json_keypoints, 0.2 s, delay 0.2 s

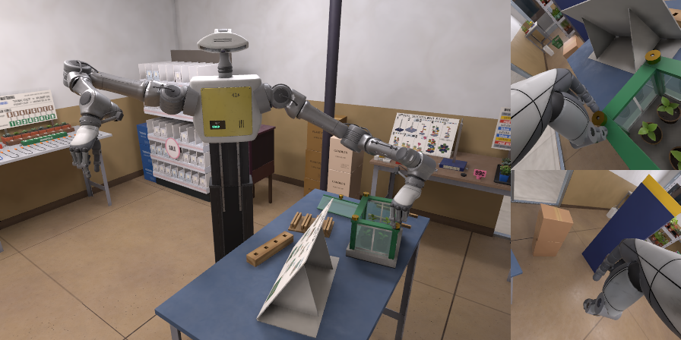R 520 -452 441, 0 0 -100, 98 -21 0, 21, tips 14 24 134, 17 77 136, 7 47 80, -11 43 71. L 552 607 185, -2 1 -100, -64 77 2, 16, tips 15 -28 134, 16 -73 135, 7 -48 68, -11 -47 60. Base. Camera 1614 0 851, -93 7 -37, 9 100 -2
{"right": {"points": [520.0, -452.1, 560.7, 500.2, -448.0, 440.6, 540.6, -456.7, 440.7], "thumb": [14.3, 24.4, 134.1], "index": [16.8, 77.0, 135.5], "middle": [6.9, 46.8, 80.3], "ring": [-10.7, 43.4, 71.4]}, "left": {"points": [554.9, 605.1, 305.3, 540.7, 620.6, 185.8, 563.8, 592.8, 184.9], "thumb": [14.9, -28.3, 133.7], "index": [16.3, -72.9, 134.6], "middle": [6.8, -48.3, 67.6], "ring": [-11.2, -46.9, 60.0]}, "base": [0.0, 0.0, 0.000]}

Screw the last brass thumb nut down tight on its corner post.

{"right": {"points": [520.5, -452.5, 560.4, 500.7, -448.3, 440.4, 540.9, -457.0, 440.5], "thumb": [13.9, 24.1, 134.1], "index": [16.4, 77.3, 135.5], "middle": [6.7, 46.9, 80.1]}, "left": {"points": [554.1, 605.1, 305.9, 534.4, 607.7, 186.1, 570.8, 604.8, 185.7], "thumb": [14.5, -28.5, 133.7], "index": [16.3, -74.0, 135.6], "middle": [6.8, -47.0, 77.2], "ring": [-11.1, -45.5, 66.7]}}
